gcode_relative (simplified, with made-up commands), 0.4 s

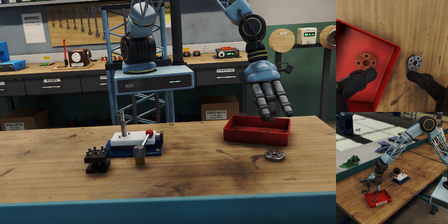R 662 359 88, 31 6 -95, 94 -19 29, 58, tips 0 -42 167, 30 122 159, 0 40 169, -30 125 157. Base. Camera 1552 -54 410, -95 11 -29, 13 99 -6

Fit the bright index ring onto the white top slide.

G91 G1 X20.7 Y-3.7 Z-2.3 A1.1 B4.2 C-15.7 S58.8
